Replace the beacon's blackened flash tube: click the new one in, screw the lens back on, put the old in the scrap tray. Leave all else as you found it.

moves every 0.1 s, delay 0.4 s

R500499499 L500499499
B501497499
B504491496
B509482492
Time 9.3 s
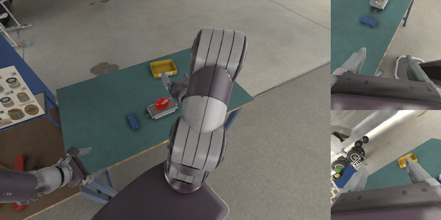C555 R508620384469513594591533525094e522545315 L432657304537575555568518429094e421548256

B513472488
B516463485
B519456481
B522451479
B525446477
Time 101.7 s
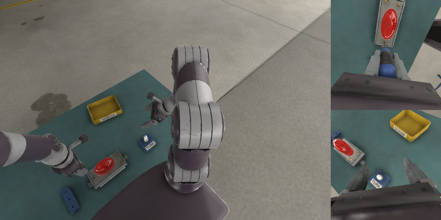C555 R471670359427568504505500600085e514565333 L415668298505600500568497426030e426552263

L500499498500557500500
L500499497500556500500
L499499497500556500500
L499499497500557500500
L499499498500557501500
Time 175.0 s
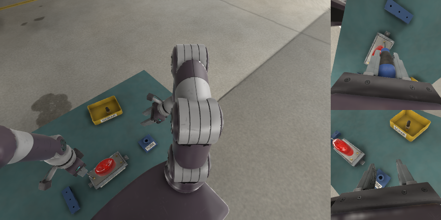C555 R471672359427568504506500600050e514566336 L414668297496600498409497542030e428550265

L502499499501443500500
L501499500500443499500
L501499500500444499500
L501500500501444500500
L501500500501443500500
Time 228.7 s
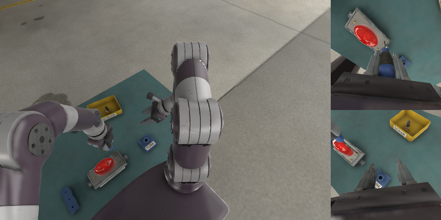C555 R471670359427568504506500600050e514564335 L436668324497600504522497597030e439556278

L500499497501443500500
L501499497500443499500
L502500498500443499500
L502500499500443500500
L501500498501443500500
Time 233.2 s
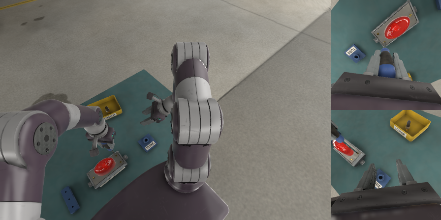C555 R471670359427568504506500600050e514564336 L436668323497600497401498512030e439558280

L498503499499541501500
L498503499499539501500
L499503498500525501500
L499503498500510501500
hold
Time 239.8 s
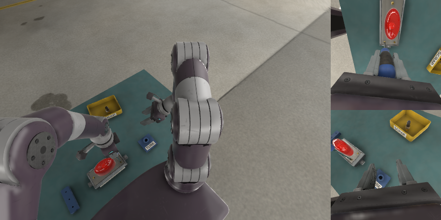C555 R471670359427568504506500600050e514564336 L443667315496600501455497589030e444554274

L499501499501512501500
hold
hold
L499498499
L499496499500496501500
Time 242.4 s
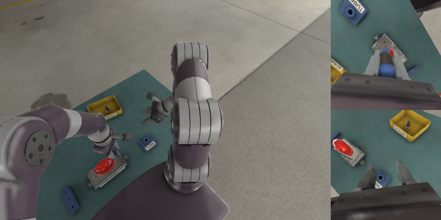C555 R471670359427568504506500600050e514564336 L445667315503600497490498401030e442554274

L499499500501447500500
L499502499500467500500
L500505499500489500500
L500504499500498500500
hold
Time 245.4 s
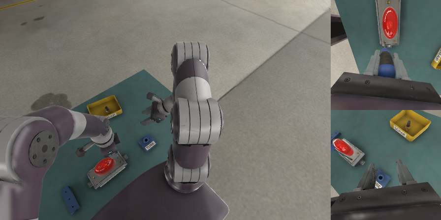C555 R471670359427568504506500600050e514564336 L443668315496600501465498594030e444554274

L499496498500479500500
L498497497500455500500
L499499496500445500500
L500499496500443500500
L501499497500443500500
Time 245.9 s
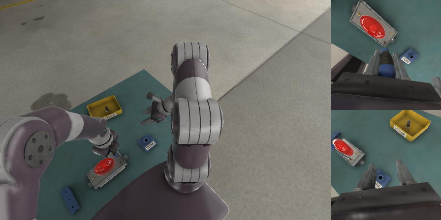C555 R471670359427568504506500600050e514564336 L443667315498600504534497594030e443553274

L501499497500443500500
L501500497500443500500
L501499497501443499500
L501499498501443499500
L502499498500443500500
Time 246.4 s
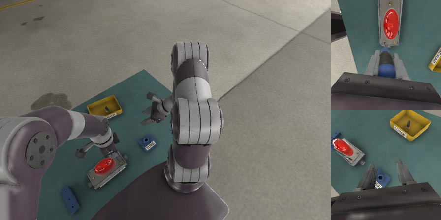C555 R471670359427568504506500600050e514564336 L443667315496600500441497581030e444553274

L502499499500443500500
L502500499501443500500
L501500499501443499500
L501499499500443499500
L501499499500443500500
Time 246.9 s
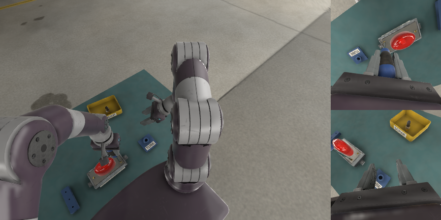C555 R471670359427568504506500600050e514564336 L444667314498600496401497485030e444554275

L501499500501443500500
L501499500501443500500
L500499500500443500500
L499499500501443499500
L499499500501443500500
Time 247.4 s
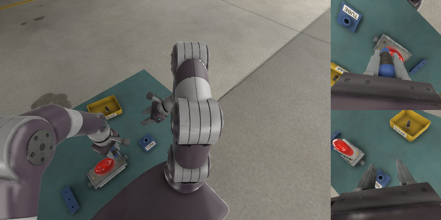C555 R471670359427568504506500600050e514564336 L444667314502600496468497405030e443554275

L499499500500443500500
L499499500500447500500
L499502500501467500500
L500504499
L500503498
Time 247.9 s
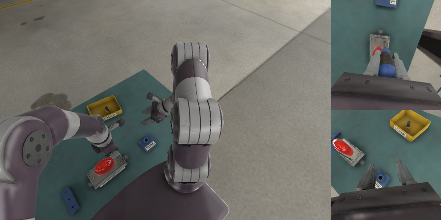C555 R471670359427568504506500600050e514564336 L444667315504600501569498428030e442553274

hold
L499503499500500500500
hold
hold
L500503497501525500500
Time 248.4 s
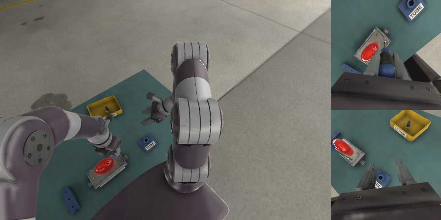C555 R471670359427568504506500600050e514564336 L444668316503600503596498471030e442554274

L500503496501549501500
L500503497500557501500
L500503497499558501500
L499503497500559500500
L499503496500559500500
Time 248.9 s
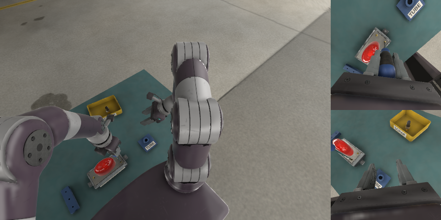C555 R471670359427568504506500600050e514564336 L444668316504600502591498458030e442554274

L499503496500558501500
L499503497500558501500
L499503497499558501500
L498503497499559501500
L498503497500559500500
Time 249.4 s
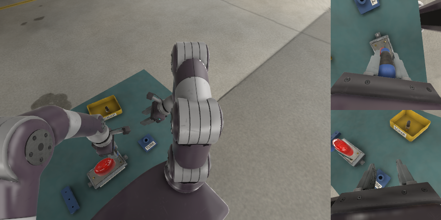C555 R471670359427568504506500600050e514564336 L444668315504600499506498400030e442554275

L498503497500558500500
L498503498499558501500
L498503498499559501500
L498503498499558501500
L498503499500558501500
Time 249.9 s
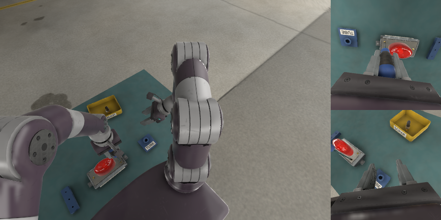C555 R471670359427568504506500600050e514564336 L444668314500600497414498449030e443555275

L498503499500558501500
L498503499499559501500
L499503499499559501500
L499503499500558501500
L499503499500558501500
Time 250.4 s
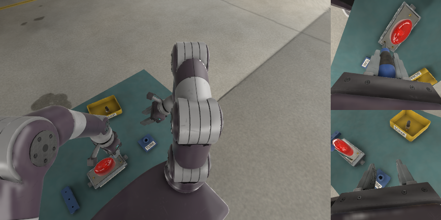C555 R471670359427568504506500600050e514564336 L443668315496600499415497552030e444554275

L499503500499554501500
L499500499500535501500
L499497498500509501500
L498497497500479501500
L498498497500455500500
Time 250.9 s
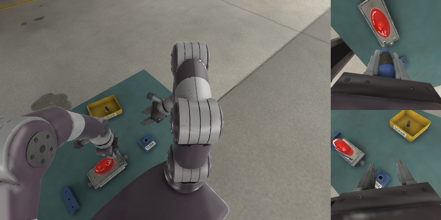C555 R471670359427568504506500600050e514564336 L443668315497600503507497600030e443553274

L499499496500445500500
L500499496499443500500
L501499496500443500500
L501500497500443500500
L501500497500443500500
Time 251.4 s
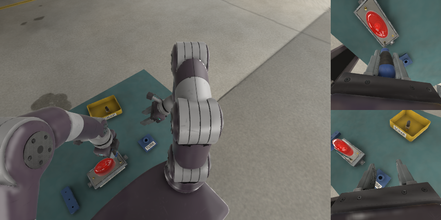C555 R471670359427568504506500600050e514564336 L443667315497600503502497600030e443553273

L501500497500443499500
L501500497501443499500
L502500498501443499500
L502500499500442499500
L502500500500443499500
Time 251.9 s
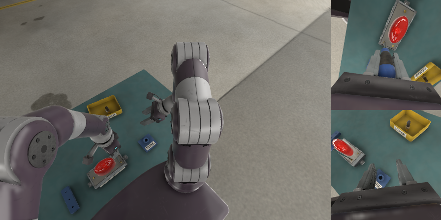C555 R471670359427568504506500600050e514564336 L443667314495600498412497548030e444554274

L502500499501443500500
L501500499501443500500
L501500500501443499500
L501500500501443499500
L500500500501443500500
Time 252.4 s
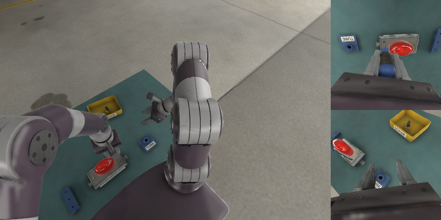C555 R471670359427568504506500600050e514564336 L444667314500600495417497444030e443554275

L500499500501443500500
L500499500500443500500
L499499500500443500500
L499499500501443500500
L499499500501447500500
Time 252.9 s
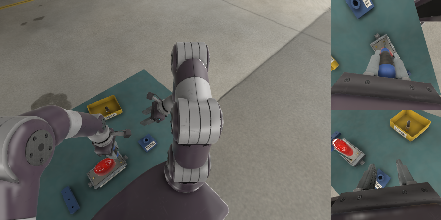C555 R471670359427568504506500600050e514564336 L445667315504600498511498401030e442554274

L499499499500467500500
hold
hold
L500499499500500500500
hold
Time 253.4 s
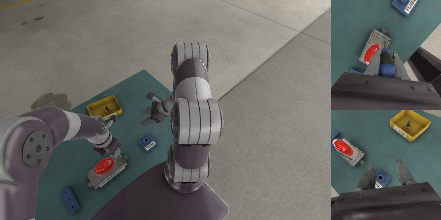C555 R471670359427568504506500600050e514564336 L444667315503600503592498462030e442553274

L500501499
L500503499
L500503498
L500502498
hold
hold
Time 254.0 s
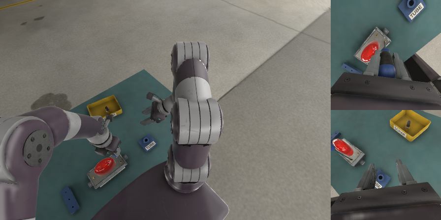C555 R471670359427568504506500600050e514564336 L444668316503600503596498471030e442553274

L500502498500524500500
L500502497500548500500
L500502496500557500500
L500502496500558500500
L500502496500558500500
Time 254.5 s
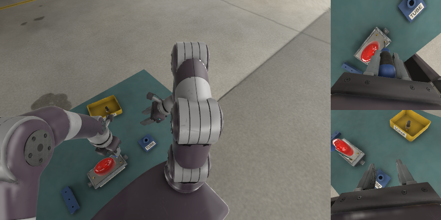C555 R471670359427568504506500600050e514564336 L444668316503600502594498467030e442554274

L499502496500557501500
L499502497499558501500
L499502497499558501500
L498502497500558500500
L498502497500558500500
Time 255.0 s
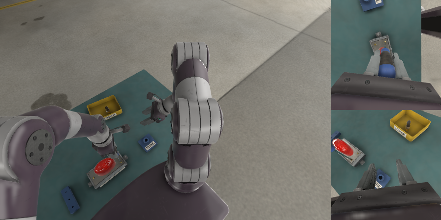C555 R471670359427568504506500600050e514564336 L445668315504600499516498401030e442554275

L498502497499558501500
L499502498499558501500
L498502498499558501500
L498502498500558500500
L498502498500558500500
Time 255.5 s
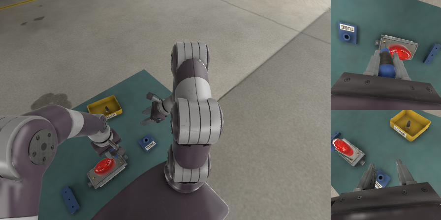C555 R471670359427568504506500600050e514564336 L444668314501600497420498440030e443555275

L498502498499558501500
L499502499499558501500
L499502499499558501500
L499502499500558501500
L499502499500557500500
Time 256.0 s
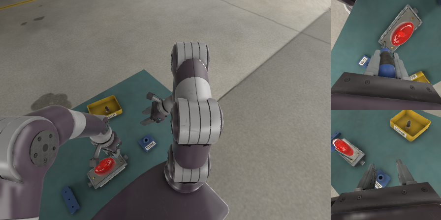C555 R471670359427568504506500600050e514564336 L443668315497600499410498543030e444554275

L499502499499557501500
L499502499500554501500
L499499499500534501500
L499496498500509501500
L499496498500478501500
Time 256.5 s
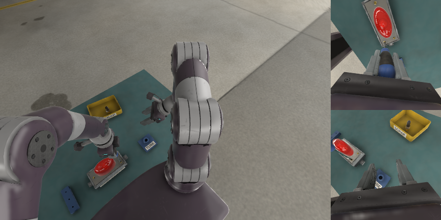C555 R471670359427568504506500600050e514564336 L443668315497600502496497600030e444554275

L498498497500454500500
L499499497500445499500
L500499496500444500500
L501499497500443500500
L501499497500443500500
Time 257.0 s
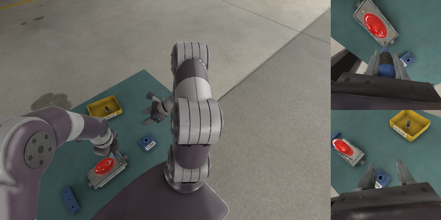C555 R471670359427568504506500600050e514564336 L443667315496600503512498599030e444553273

L501499497500443500500
L501499497501443499500
L501499498501443499500
L502499498500443500500
L502500499500443500500
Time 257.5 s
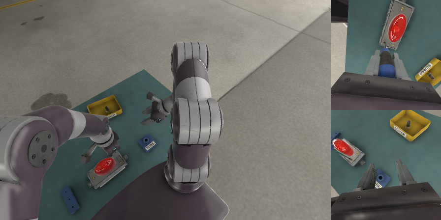C555 R471670359427568504506500600050e514564336 L443667314496600498418498557030e444554274

L502500499501443500500
L501499499501443499500
L501499499501443499500
L501499499500443500500
L501499500500443500500
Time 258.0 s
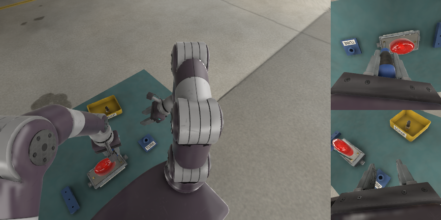C555 R471670359427568504506500600050e514564336 L444667314499600496411497454030e443554275

L501499500501443500500
L500499500501444500500
L499499500500443499500
L499499500500443499500
L499499500501443500500
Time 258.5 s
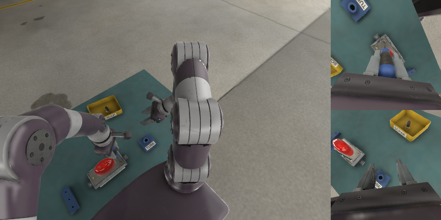C555 R471670359427568504506500600050e514564336 L445667315503600498501498400030e442554275

L499499500501447501500
L499502500500467500500
L500504499
L500503498
hold
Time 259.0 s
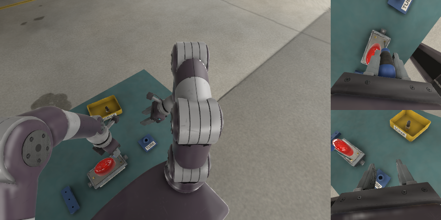C555 R471670359427568504506500600050e514564336 L444667315504600502588498453030e442553274

hold
L499503498500500500500
hold
hold
L500503498500525500500
